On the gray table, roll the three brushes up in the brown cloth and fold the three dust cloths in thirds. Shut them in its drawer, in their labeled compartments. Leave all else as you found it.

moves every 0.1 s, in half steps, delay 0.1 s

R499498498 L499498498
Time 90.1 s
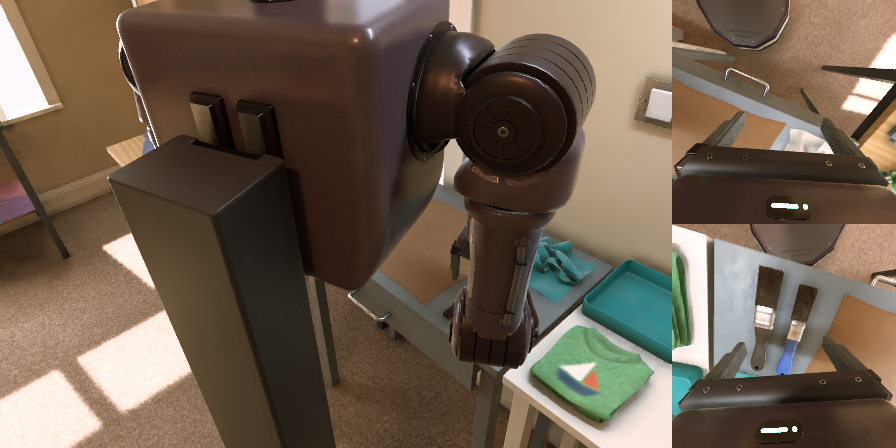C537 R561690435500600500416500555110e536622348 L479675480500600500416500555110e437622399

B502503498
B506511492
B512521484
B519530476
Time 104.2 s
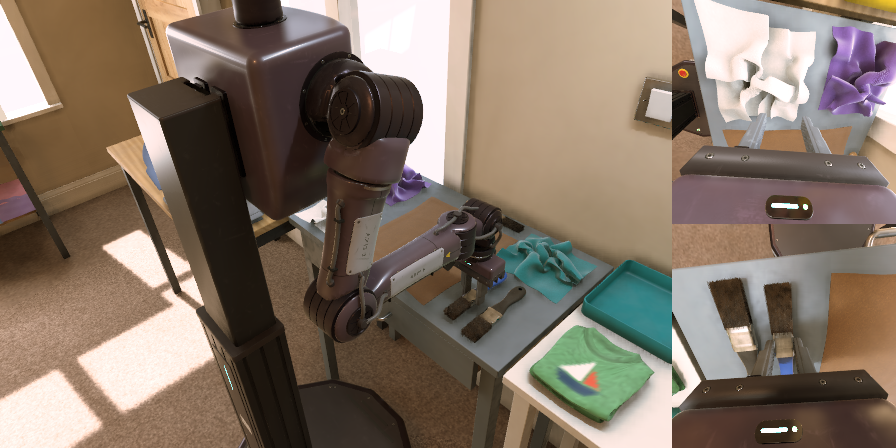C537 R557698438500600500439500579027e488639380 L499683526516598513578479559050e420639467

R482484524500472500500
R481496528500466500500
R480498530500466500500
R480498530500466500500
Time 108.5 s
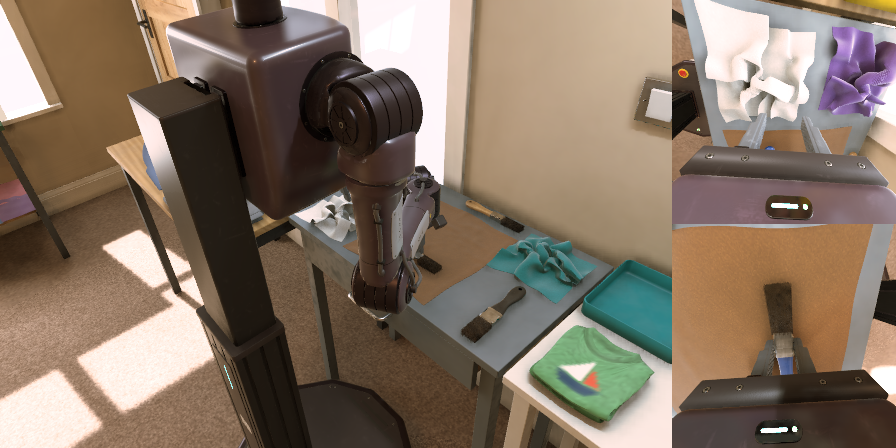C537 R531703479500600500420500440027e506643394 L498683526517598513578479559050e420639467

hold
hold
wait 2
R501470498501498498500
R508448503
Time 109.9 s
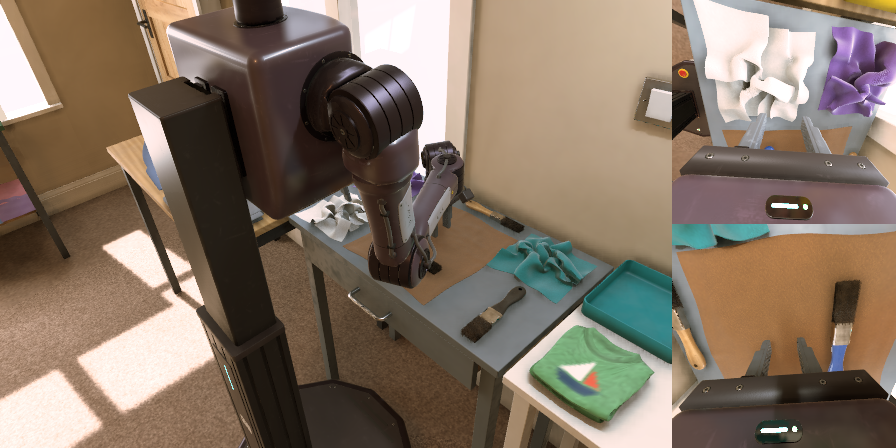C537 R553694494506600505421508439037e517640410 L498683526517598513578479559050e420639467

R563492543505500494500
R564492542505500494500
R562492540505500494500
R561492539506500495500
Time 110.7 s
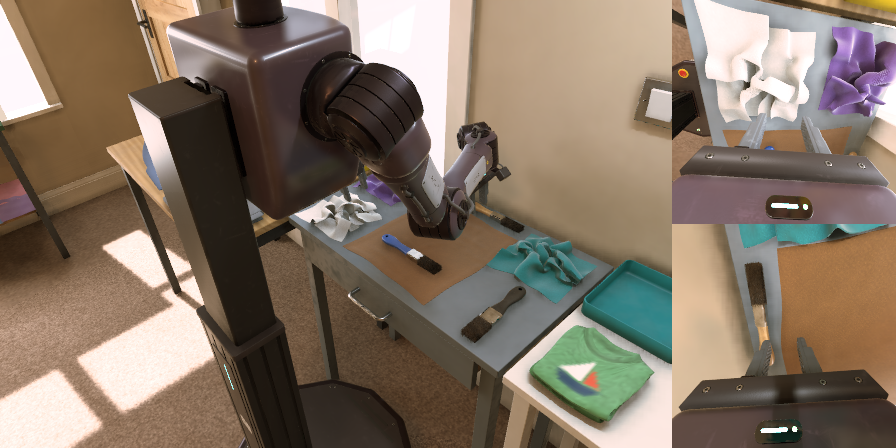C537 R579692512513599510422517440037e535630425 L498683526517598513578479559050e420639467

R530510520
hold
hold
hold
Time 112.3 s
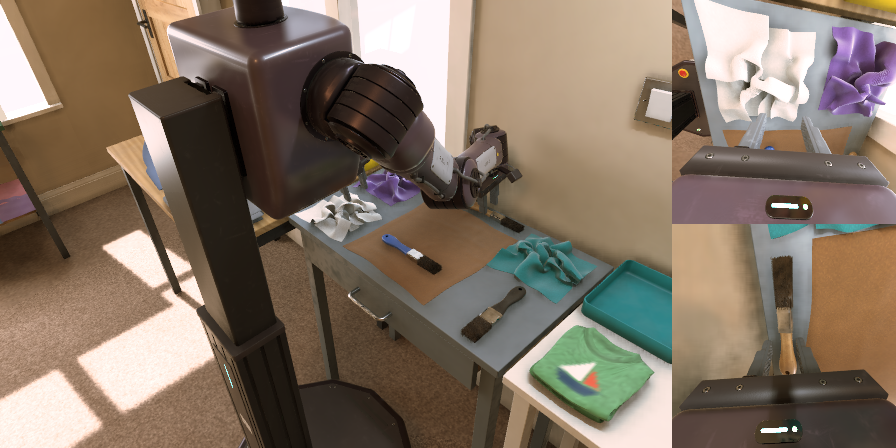C537 R587699517514598511422517440034e540622433 L498683526517598513578479559050e420638467

R498510496
R500508497
R501508498
R501510496500502500500
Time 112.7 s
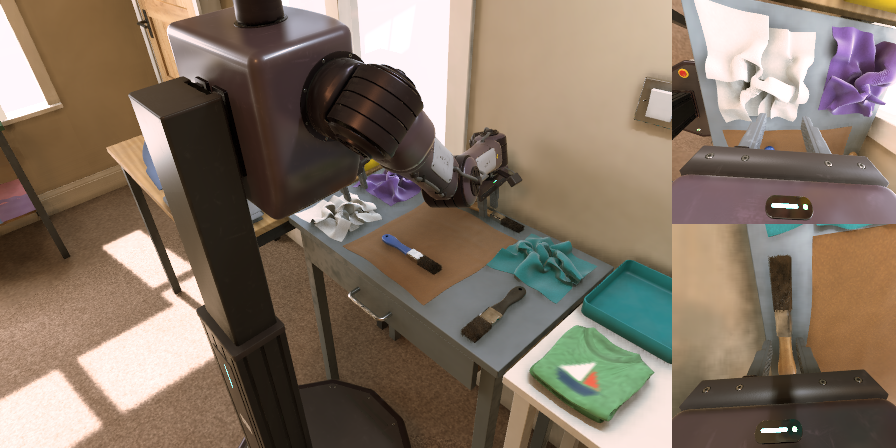C537 R587701517514598511422517440034e541621434 L498683526517598513578479559050e420638467

R501508496
hold
hold
R500498497500500500496
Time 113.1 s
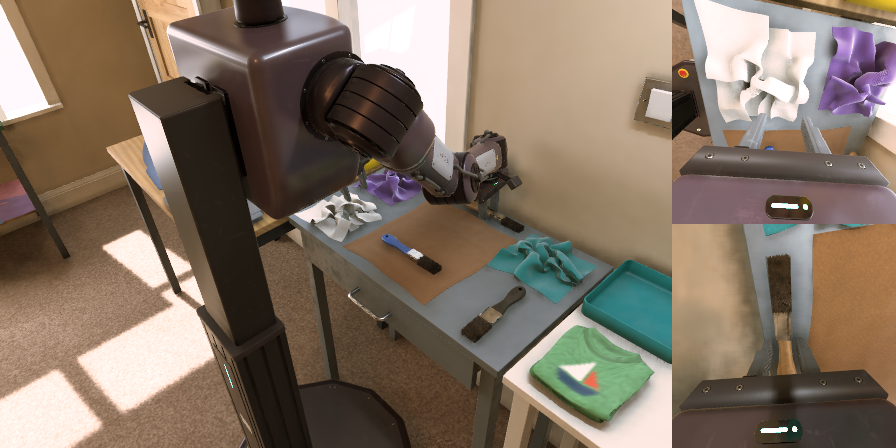C537 R587703517514598511421517441034e541621435 L498683526517598513578479559050e420638467

hold
hold
hold
R498498496500500500496
hold
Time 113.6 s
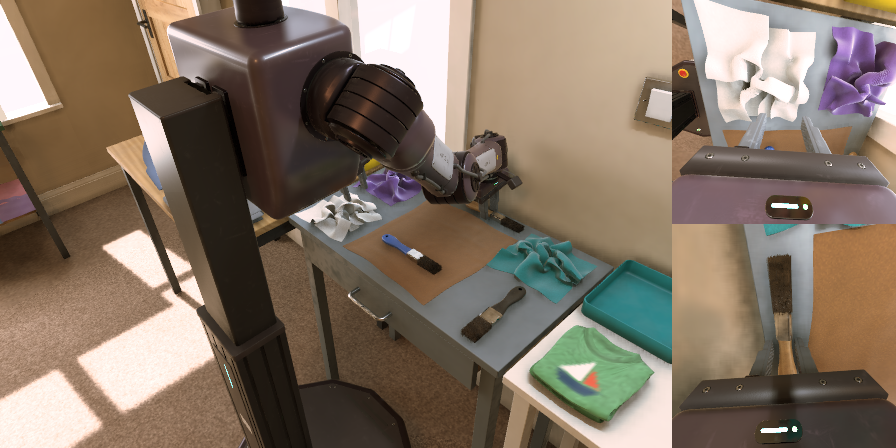C537 R587703517514599510421517441030e541620435 L498683526517598513578479559050e420639467

R498498496500500500496
hold
R498498499501500498496
hold
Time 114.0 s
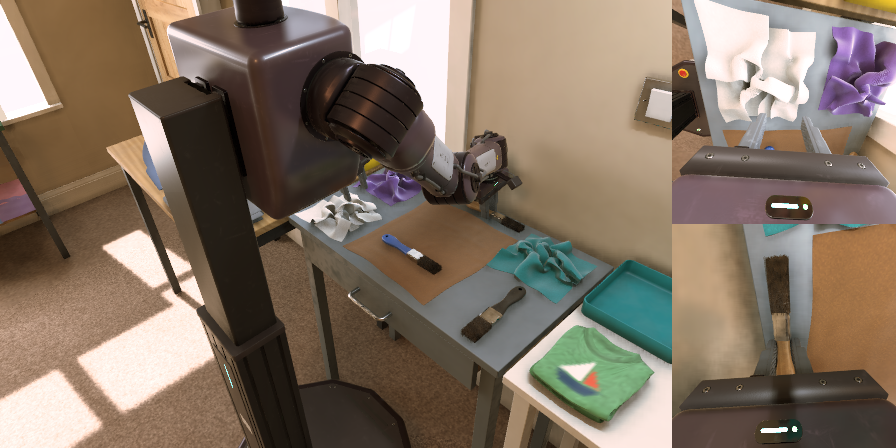C537 R587703517514599510421517441020e541621435 L498683526517598513578479559050e420638467

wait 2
R500498497500500500496
hold
R492484491
R479462484499498502500
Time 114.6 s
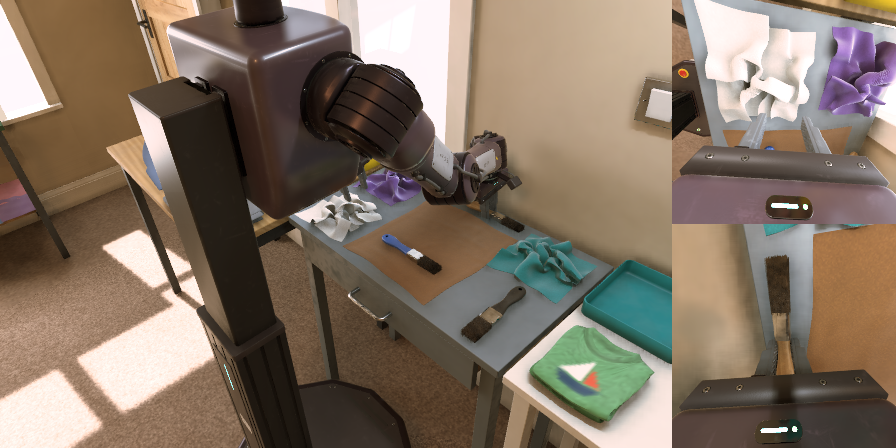C537 R587703517514598511421518441020e541621435 L498683526517598513578479559050e420638467

R465460476
R450476474499500502500
R441492472498500503500
R440496474498500503500
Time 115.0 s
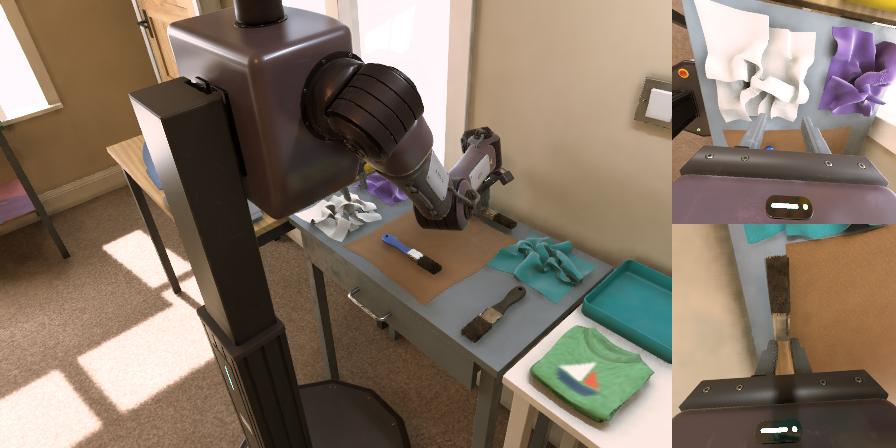C537 R577696511513599510422516440020e534630425 L498683526517598513578479559050e420638467

R442498473498500503500
R442498473498500503500
R440496474498500503500
R440496474498500503500
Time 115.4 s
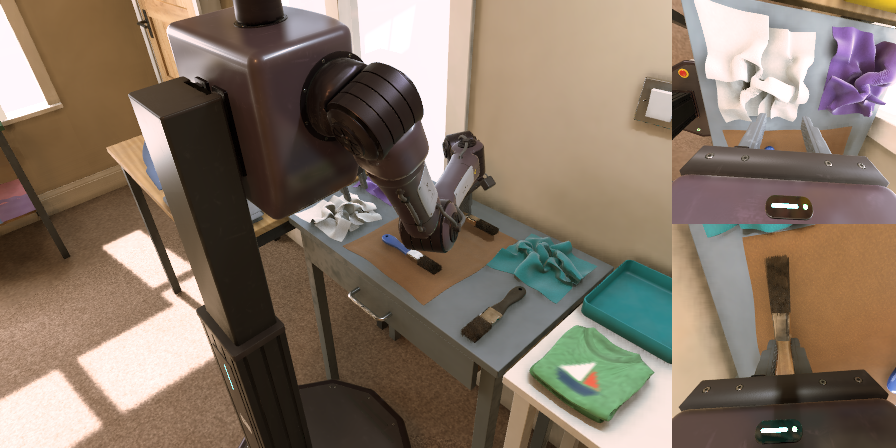C537 R566696506511599508421514440020e529635420 L498683526517598513578479559050e420639467

R441496472498500503500
R441496472498500503500
R442498473
R442498473498500503500
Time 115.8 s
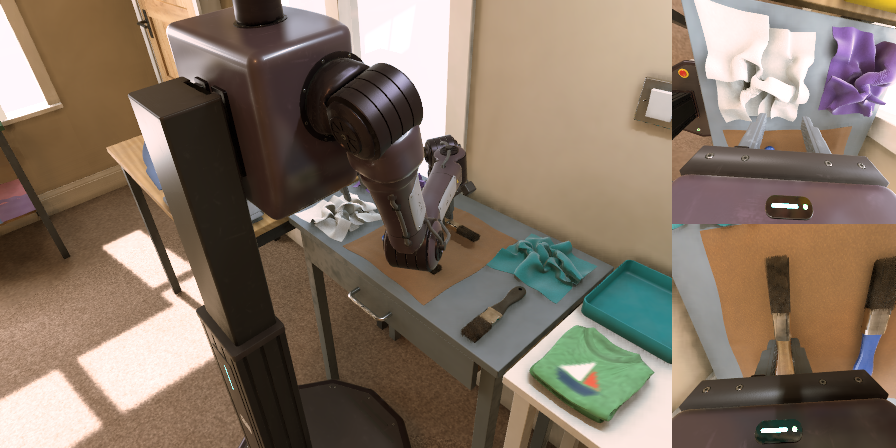C537 R551695500509599507421511440020e520639412 L498683526517598513578479559050e420639467

R441496475498500503500
R441496475498500503500
R447502474
R460508477499500502500
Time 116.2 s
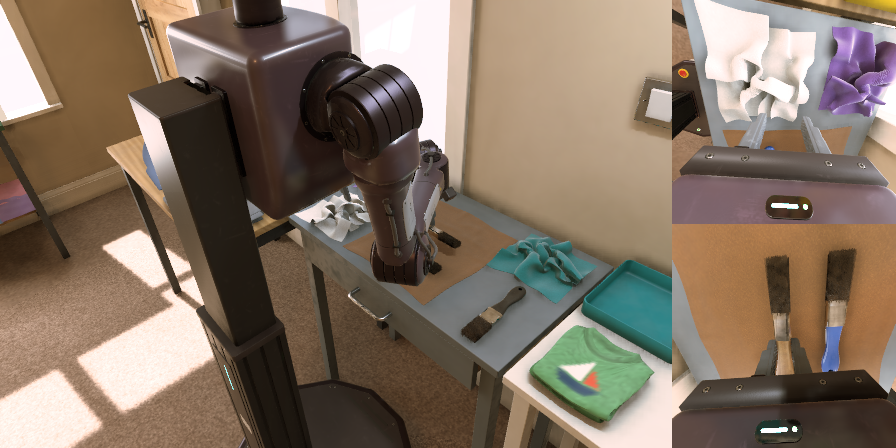C537 R539695495507600505421509440020e514641406 L498683526517598513578479559050e420639467

R469514478498500503500
R470514480
R477510485499500502500
R489504491
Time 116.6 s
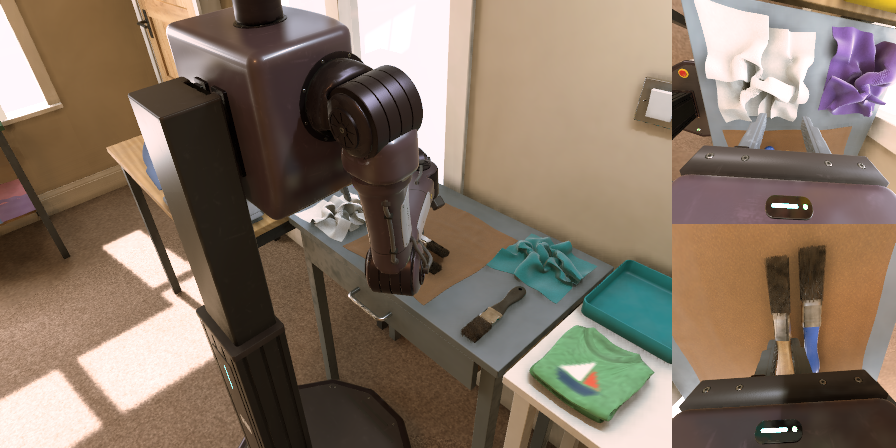C537 R533698491505600504421507440020e512642402 L498683526517598513578479559050e420639467

hold
hold
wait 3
R500504500
R500508500499500502500
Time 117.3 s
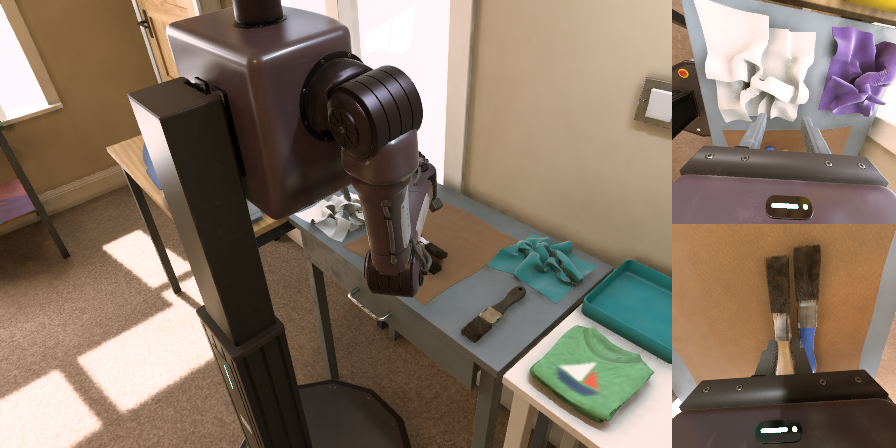C537 R532698491505600504420506440020e511642402 L498683526517598513578479559050e420639467

R498510499498500503500
R498510499498500503500
R498508499
R498508499499500502500
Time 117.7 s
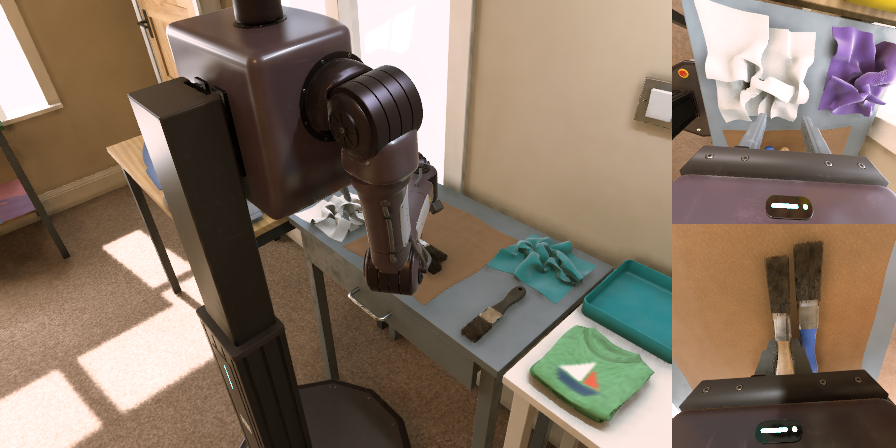C537 R532701491503600502420504440020e511642403 L498683526517598513578479559050e420639467

R501510498498500503500
R500506500
hold
hold
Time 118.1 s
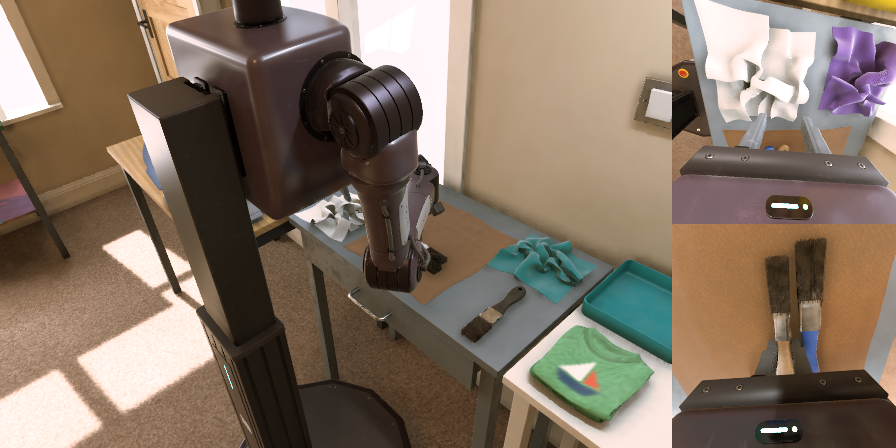C537 R532703491502600501420502440020e511642405 L498683526517598513578479559050e420639467

R500500497500500500515
R500500497500500500505
hold
hold
R501500498500500500496
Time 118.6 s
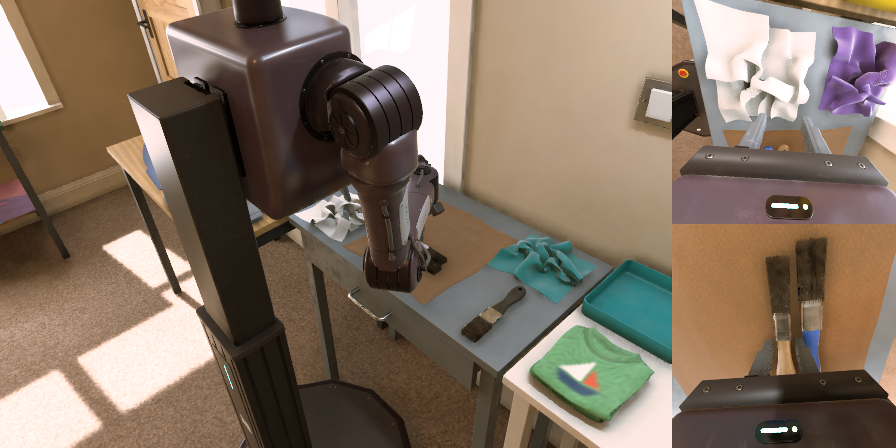C537 R532703491502600501420502440035e511642404 L498683526517598513578479559050e420639467

R500498497500500500496
R498498499
hold
hold
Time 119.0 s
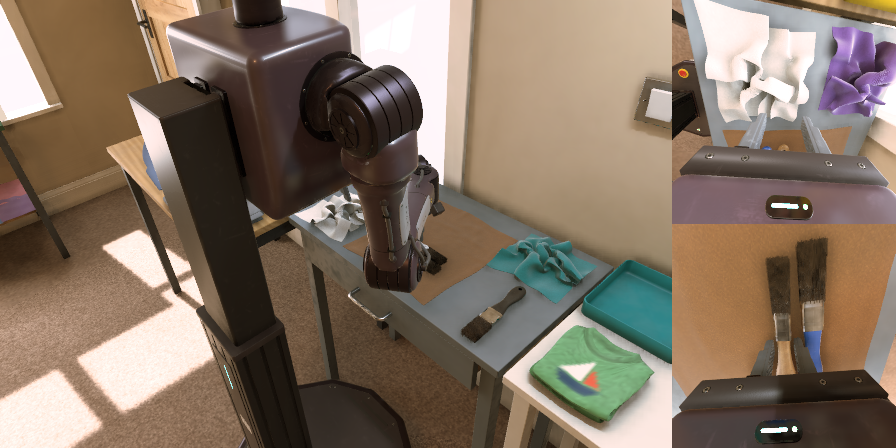C537 R532703491502600501420502440028e511642405 L498683526517598513578479559050e420639467

R498498499502500501497
hold
hold
R500486497
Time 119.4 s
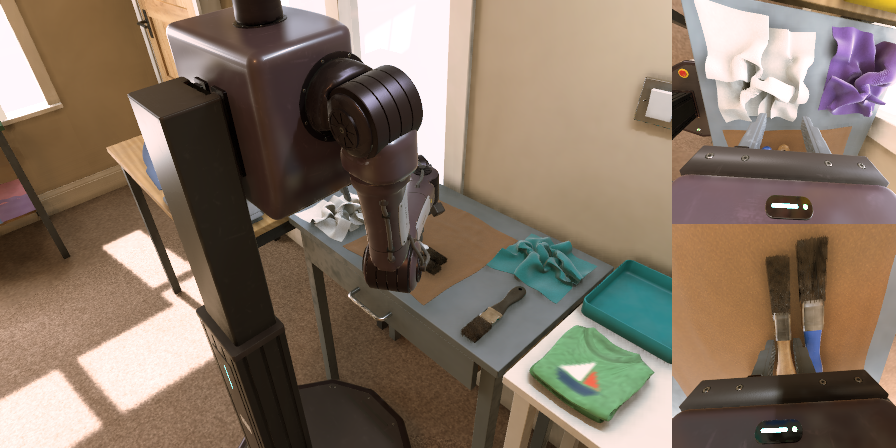C537 R532703491501600501420502440025e511642404 L498683526517598513578479559050e420639467

R500472497
R500468497497500500500
R500470497
R500482497499500502500
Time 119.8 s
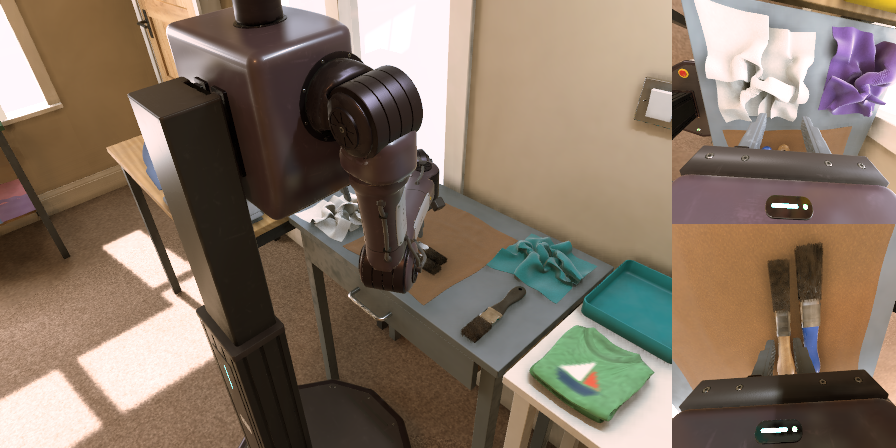C537 R532697491501600500420501440025e508642406 L498683526517598513578479559050e420639467

hold
hold
hold
R511496476500516500530
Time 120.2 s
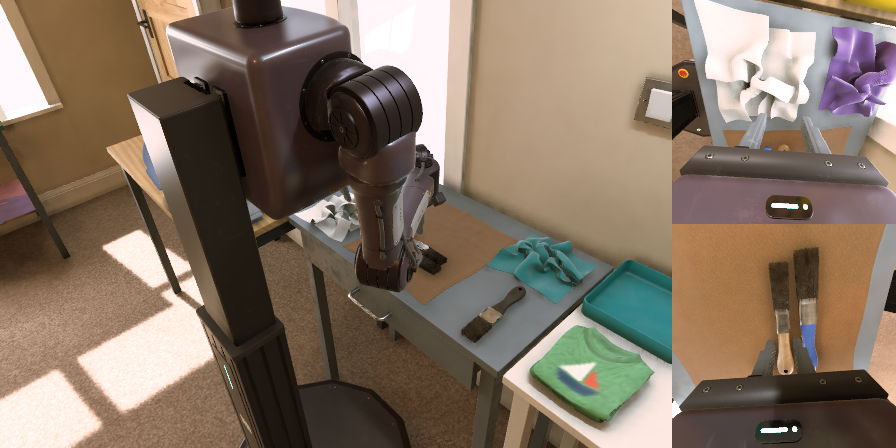C537 R532696491500600500420500440025e508642406 L498683526517598513578479559050e420639467

R521496453500530500500
R524498443500534500500
R526498444500536500500
R526496447500536500500
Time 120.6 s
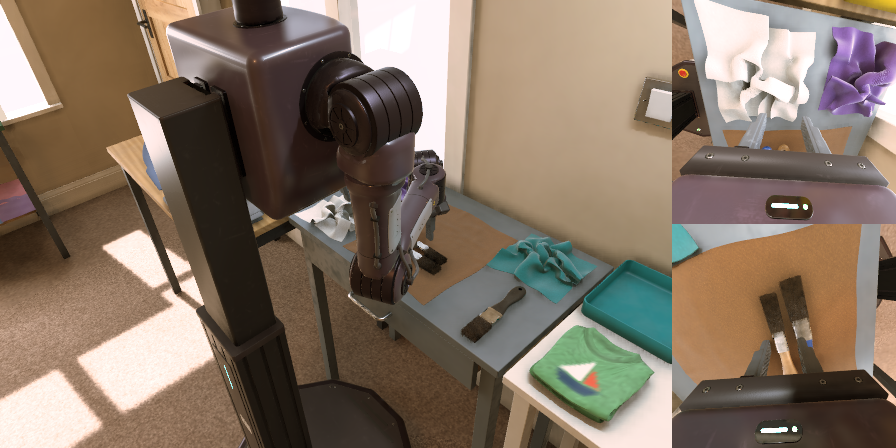C537 R537696482500600500409500458045e505642400 L498683526517598513578479559050e420639467

R526496447500534500500
R524498445500534500500
R523498447498536499500
R524498446498536499500
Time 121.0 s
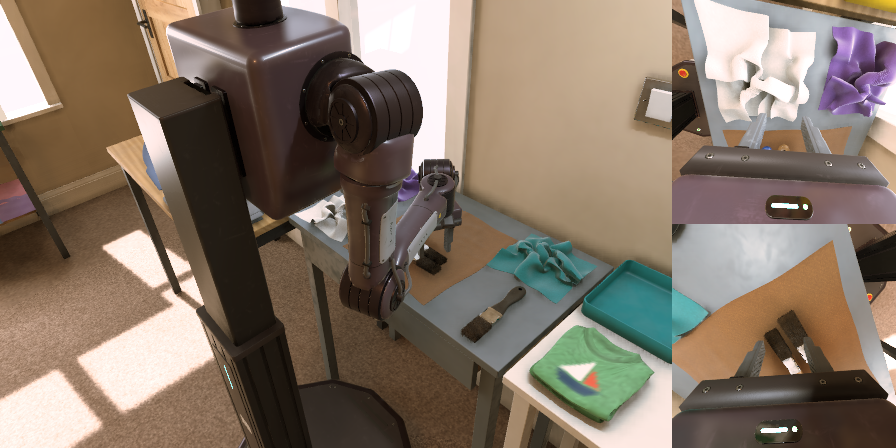C537 R542695470500600500401500484055e501642392 L498683526517598513578479559050e420639467

R524498446500534500500
R523496447500534500500
R523496447500536500500
R524498446500536500500
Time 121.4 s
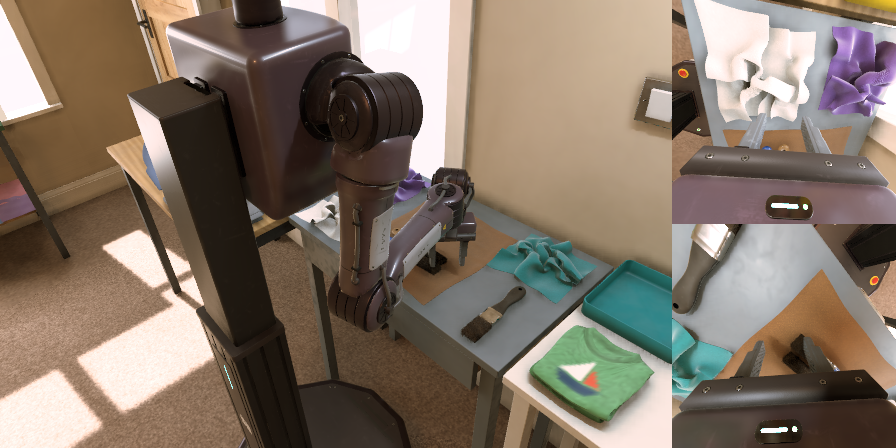C537 R549695457500600500401500514055e495641385 L498683526517598513578479559050e420639467

R524498446500534500500
R525496448498534499500
R525496448498534499500
R524498446500534500500
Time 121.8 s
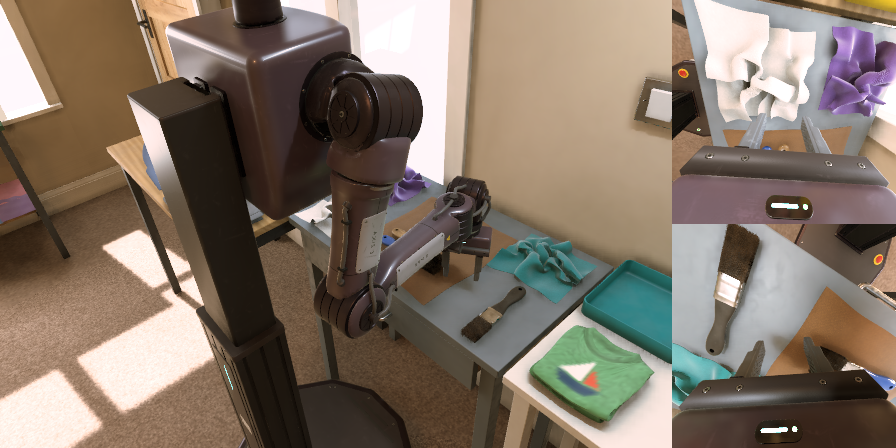C537 R554694447500600500407500537055e492640382 L498683526517598513578479559050e420639467

R523498447501536498500
R523496447500536497500
R524496445498534499500
R524498446500534500500
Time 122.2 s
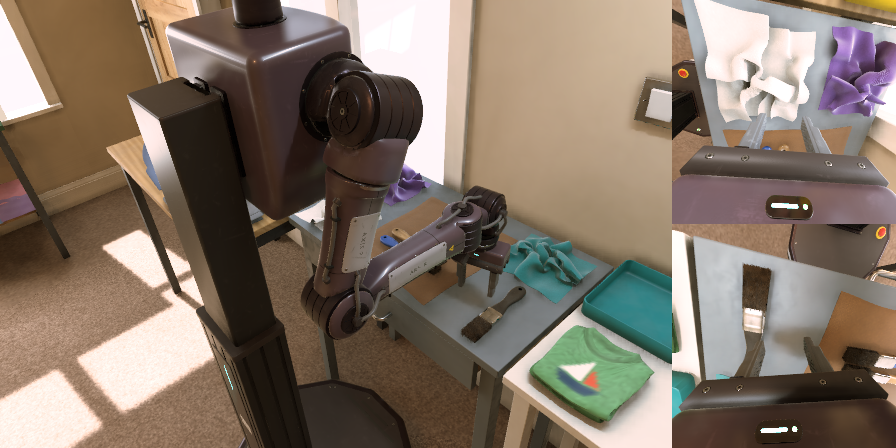C537 R559694435501600500420500561055e487639381 L498683526517598513578479559050e420639467

R523500450500534500500
R520510457500528500500
R513518467500520500500
R507514480
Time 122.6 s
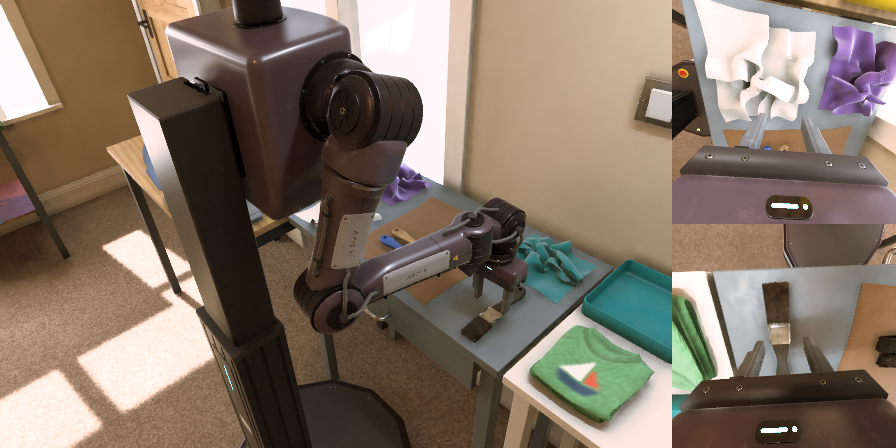C537 R564696424500600500438500578055e483638384 L498683526517598513578479559050e420639467

hold
hold
hold
R497502500
R498506499
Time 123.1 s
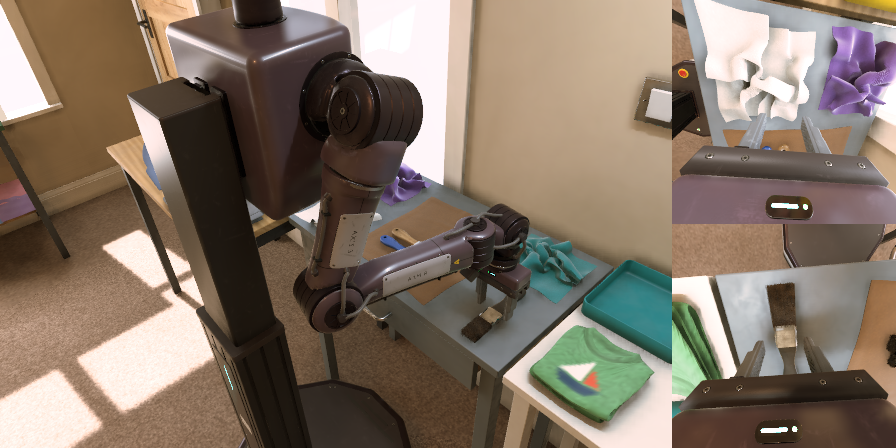C537 R565696424500600500438500579055e483638384 L498683526517598513578479559050e420639467

R498508499
R500510500
R500510500
R498510499
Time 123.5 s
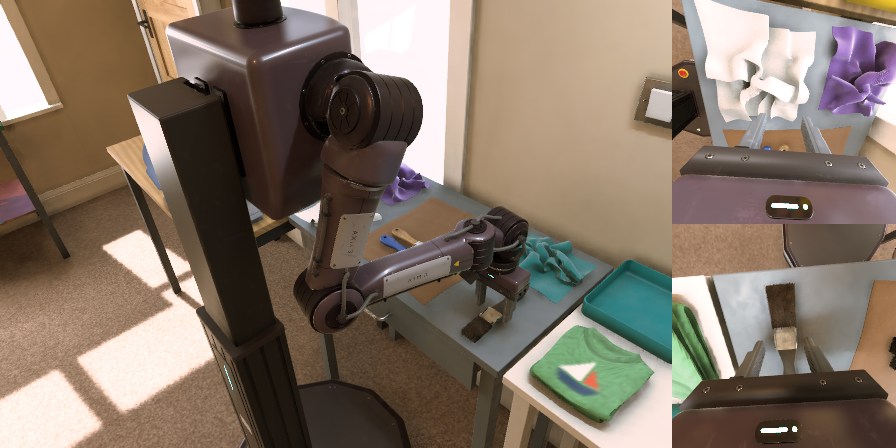C537 R565699424500600500438500579055e483638384 L498683526517598513578479559050e420639467

R497510500
R497510500
R500510500
R500510500
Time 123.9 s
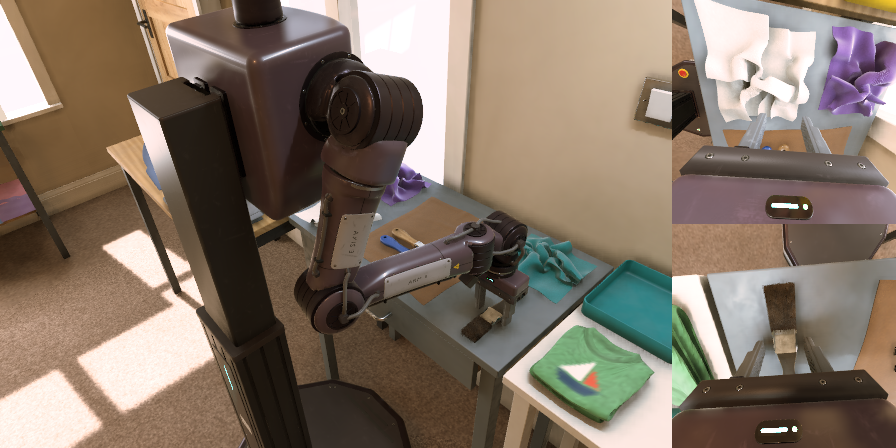C537 R565701424500600500438500579055e484638384 L498683526517598513578479559050e420639467

R498510499
R498508499
R498504499
hold
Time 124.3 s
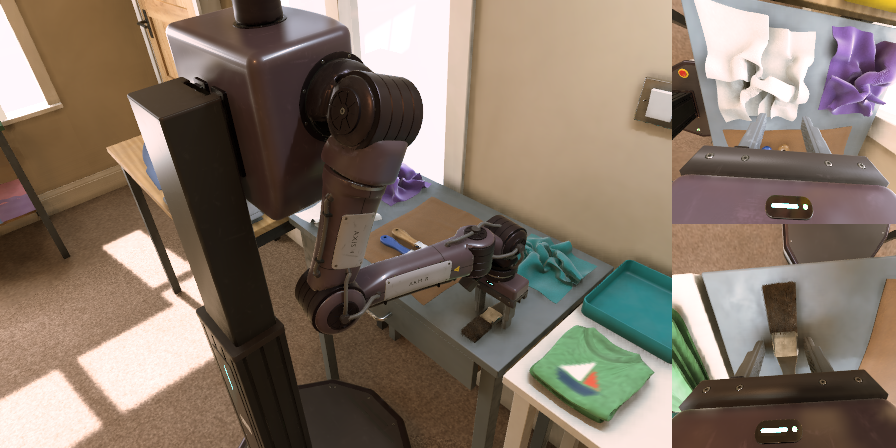C537 R565703424500600500438500579055e484639384 L498683526517598513578479559050e420639467

hold
R498498499499500502496
hold
hold
hold
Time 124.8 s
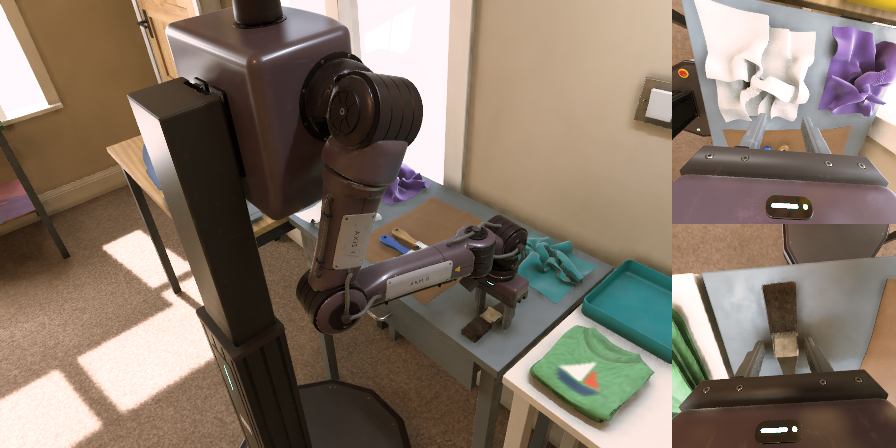C537 R565703424500600500438500579055e484639384 L498683526517598513578479559050e420639467

R497500500501500498496
hold
R498498499500500500496
hold
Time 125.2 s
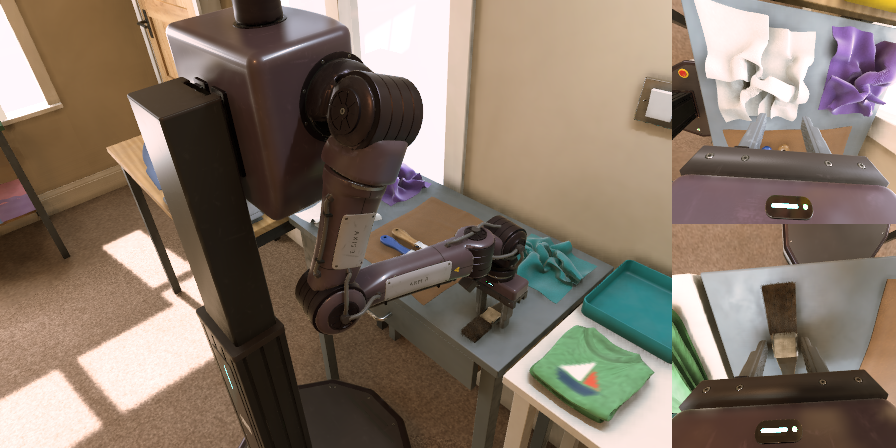C537 R564704424500600500438500579047e484639384 L498683526517598513578479559050e420639467

R500500500500500500496
hold
R498498499500500500496
R498498499
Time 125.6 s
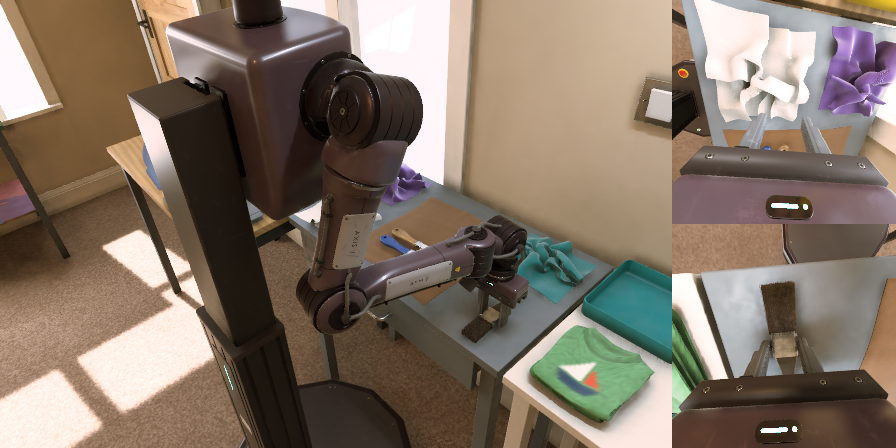C537 R565704424500600500438500579039e484639384 L498683526517598513578479559050e420639467

R498500499500500500496
hold
R498500499500500500496
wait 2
R498486503500498500500
R494472508
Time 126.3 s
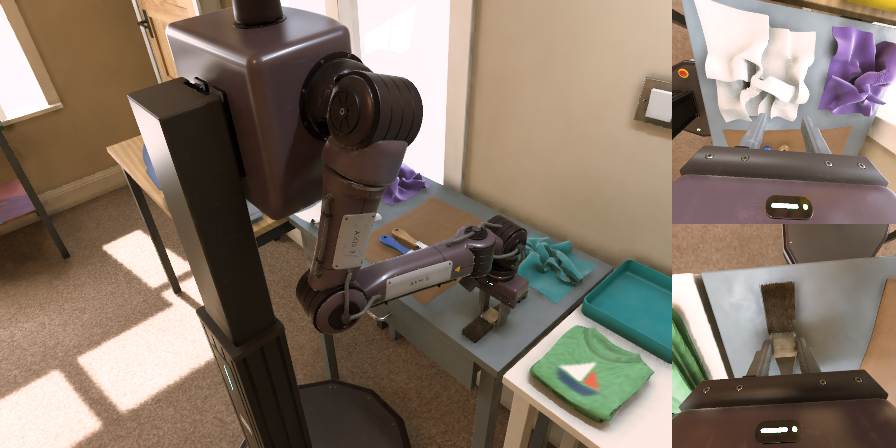C537 R565703424500600500438500579034e484639384 L498683526517598513578479559050e420639467

R494464511
R493466512501496498500
R486478522501482498500
R479490534500470500500
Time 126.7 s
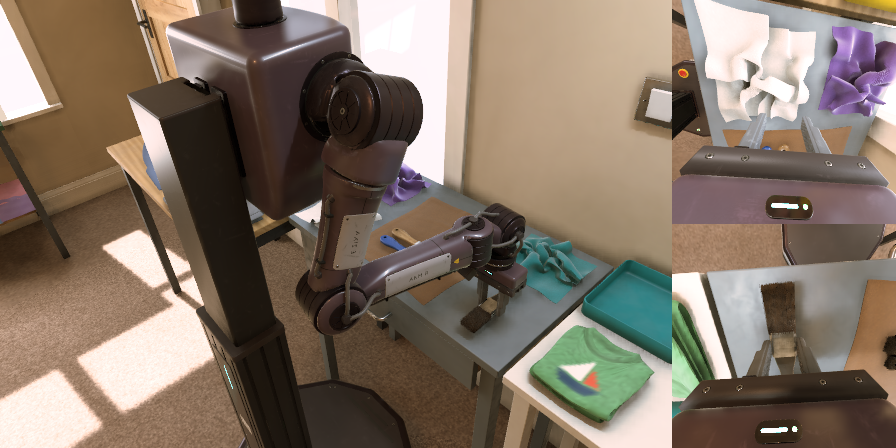C537 R564697426500600500436500577034e484638383 L499683526517598513578479559050e420639467

R475496542500466500500
R474496543500464500500
R474496543500464500500
R477494543500464500500
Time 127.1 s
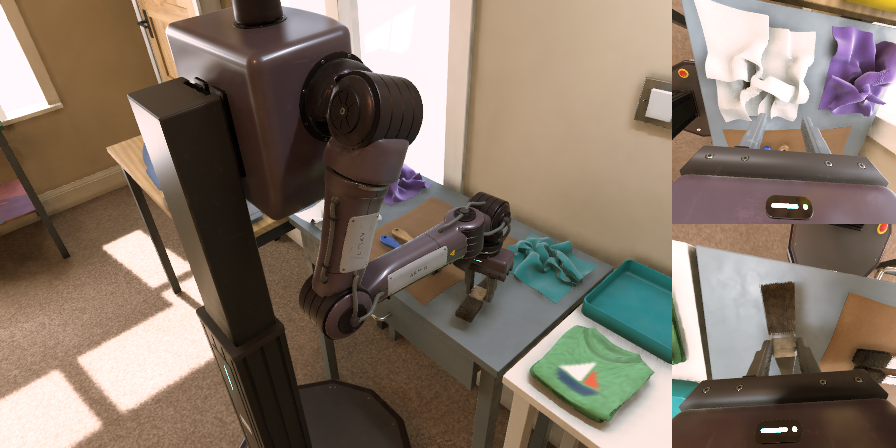C537 R559696435500600500419500559034e486639381 L498683526517598513578479559050e420639467

R477494543500464500500
R475494542500464500500
R475496542502462501500
R474496543502464501500
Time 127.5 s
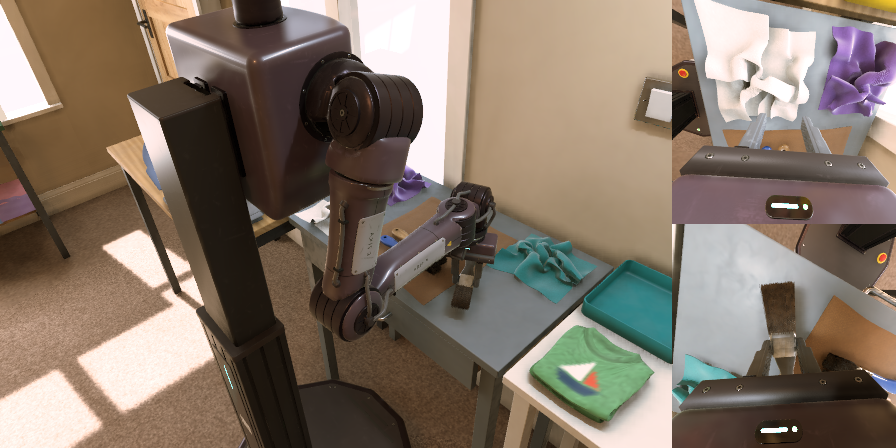C537 R554695445501600499406501535034e490640381 L499683526517598513578479559050e420639467

R474494543500464500500
R475494542500464500500
R475496542502464501500
R475496542500464500500
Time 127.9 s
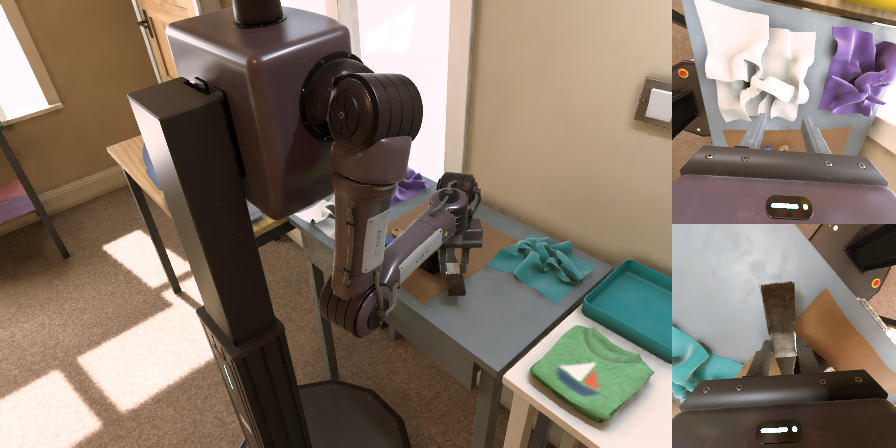C537 R549694454500600499400500507034e494641383 L498683526517598513578479559050e420639467

R475494542500464500500
R475494542500464500500
R475494542502464501500
R475496542502464501500
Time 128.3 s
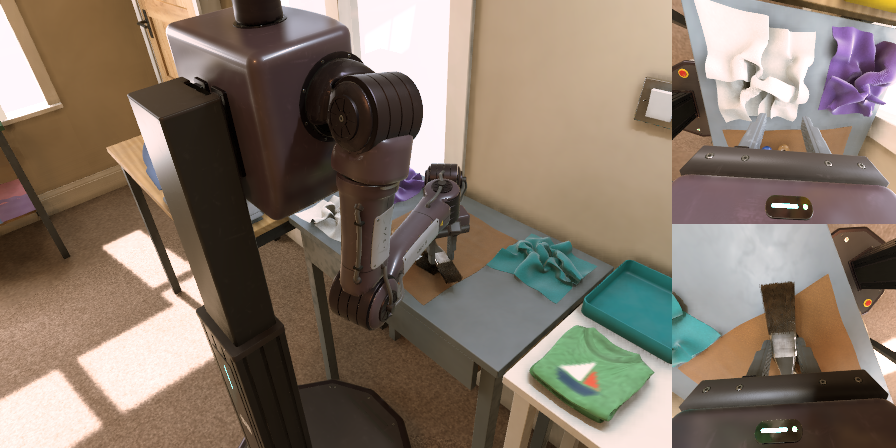C537 R544693464500600499402500479034e498642387 L498683526517598513578479559050e420639467

R474496543500464500500
R475496542500466500500
R479502537502472501500
R481508531503478500500
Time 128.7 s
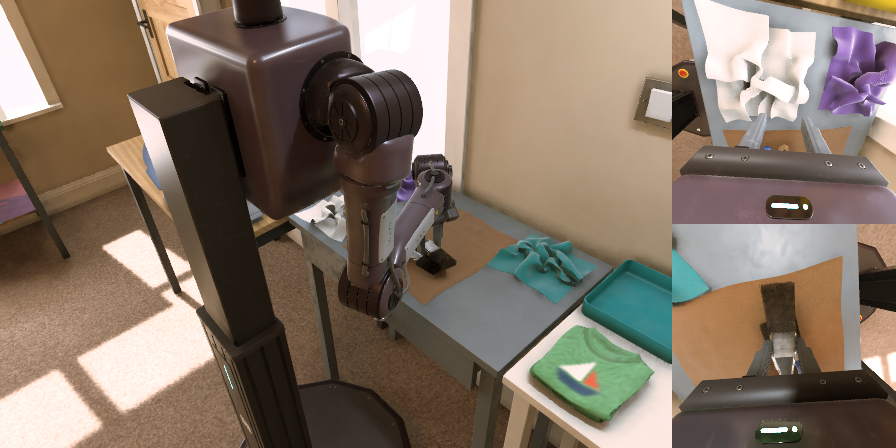C537 R538693475500600499413500451034e501642395 L498683526517598513578479559050e420639467

R482512527501482498500
R485510523500484500500
R491506515500490500500
hold
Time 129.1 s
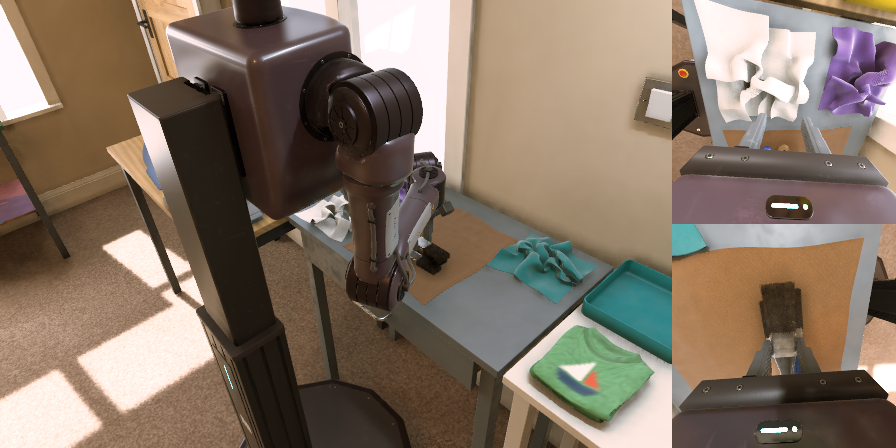C537 R534695481500600500420500440034e504643398 L498683526517598513578479559050e420639467

hold
hold
hold
R500500497
R500504497
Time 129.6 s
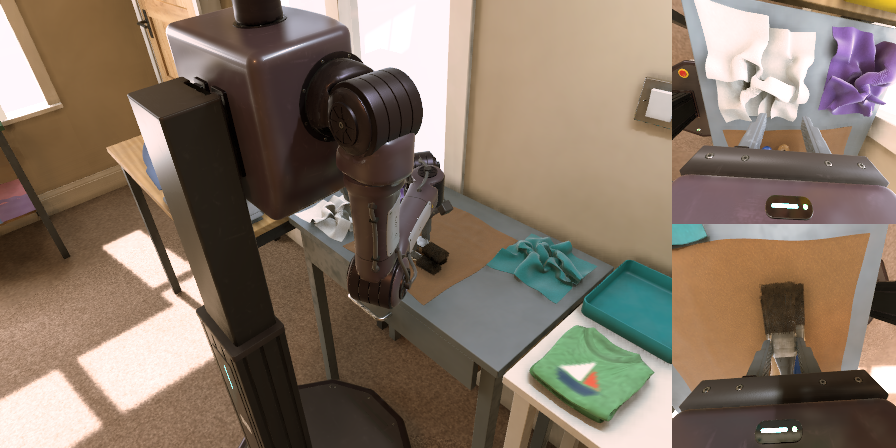C537 R534695481501600500420500440034e504643398 L498683526517598513578479559050e420639467

R500508497
R500510497
R500510497502500501500
R500508500
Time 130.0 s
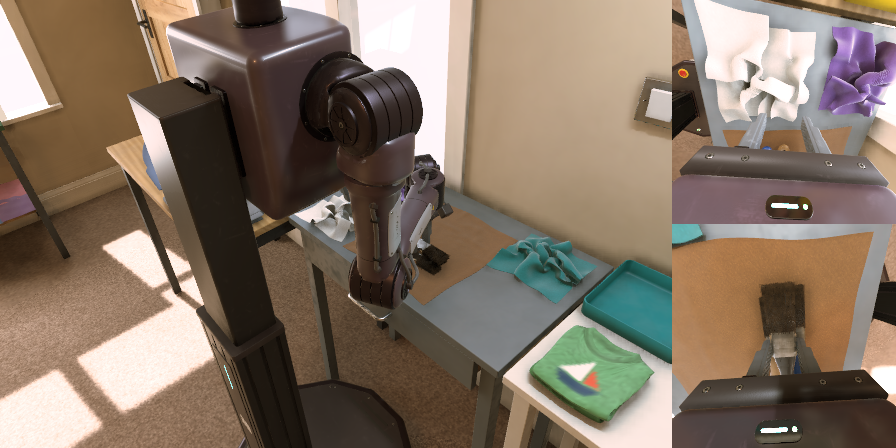C537 R534698481501600500420500440034e505643397 L498683526517598513578479559050e420639467

R498508499
R500508497
R500506497
hold
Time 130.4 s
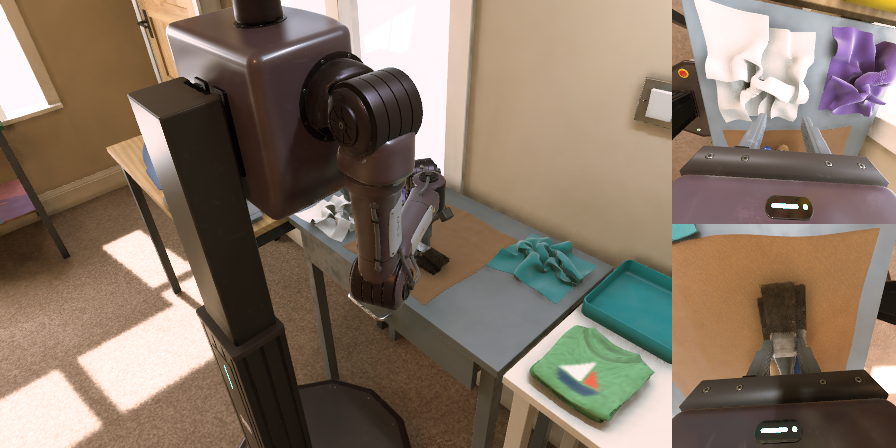C537 R535699481500600500420500440034e505643397 L498683526517598513578479559050e420639467

R498498499
hold
hold
hold
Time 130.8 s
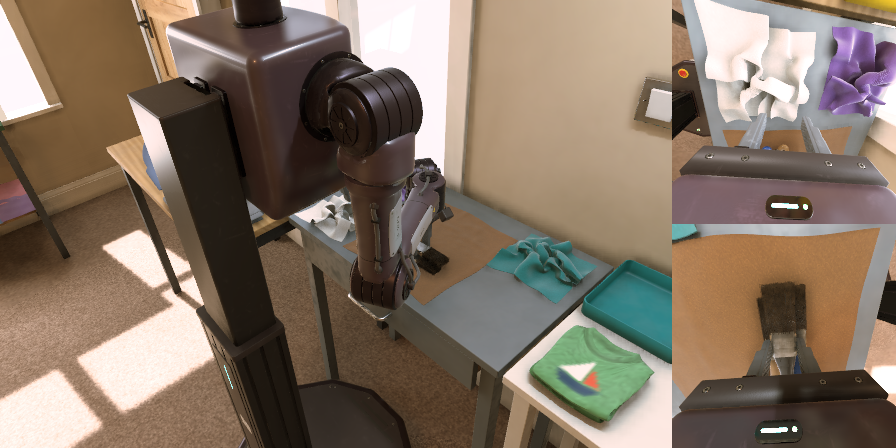C537 R535699481500600500420500440034e505643397 L498683526517598513578479559050e420639467

hold
hold
R498500499500500500514
R498500499500500500509
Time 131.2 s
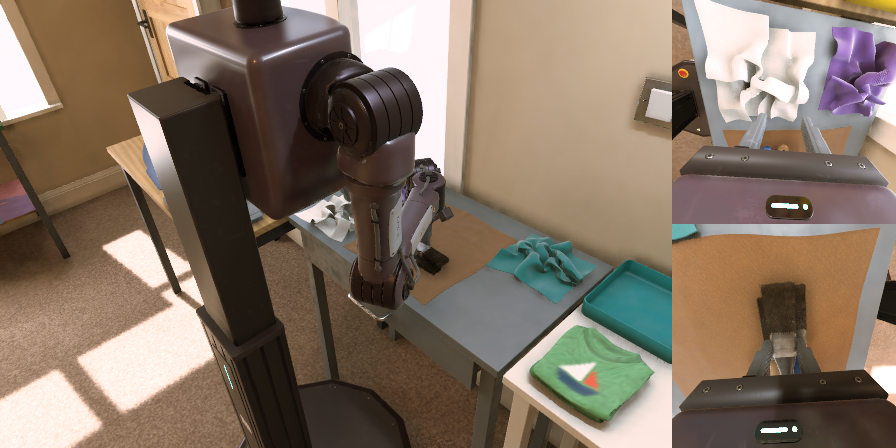C537 R534699481500600500420500440034e505643397 L498683526517598513578479559050e420639467

hold
hold
hold
hold
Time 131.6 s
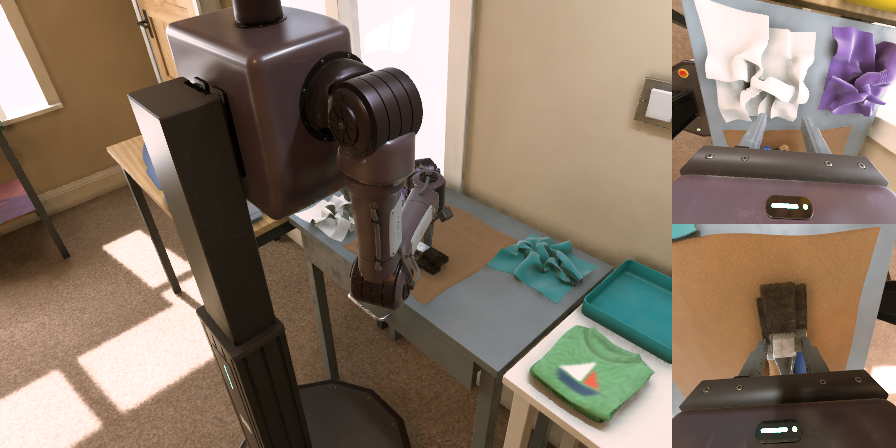C537 R534700481500600500420500440043e505643397 L498683526517598513578479559050e420639467

hold
hold
hold
hold
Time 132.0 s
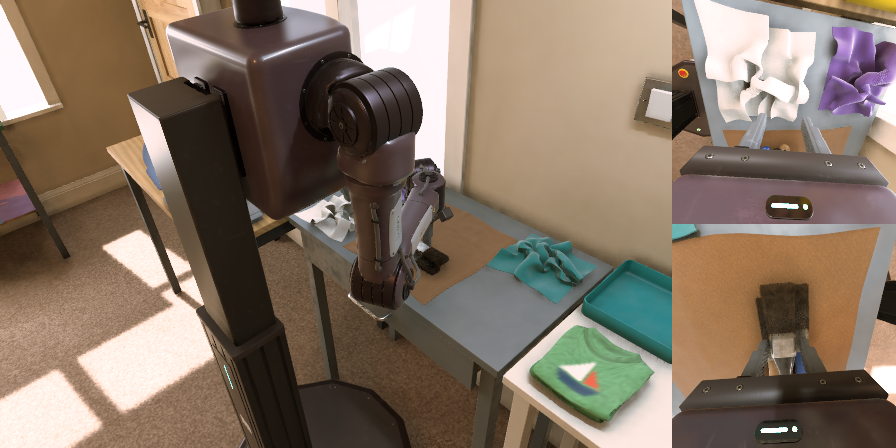C537 R534700481500600500420500440043e505643397 L498683526517598513578479559050e420639467

hold
hold
hold
hold
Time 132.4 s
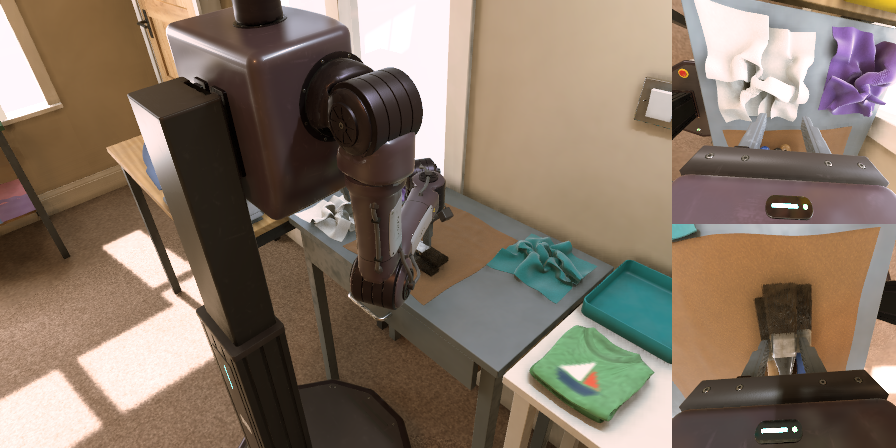C537 R534700481500600500420500440043e505643397 L498683526517598513578479559050e420639467

R501478498502500497500 L495500471498500503490
R501460496504500495500 L493504444495500506500
R495470476 L494510435495500506500
R489492456 L501516440495500506500
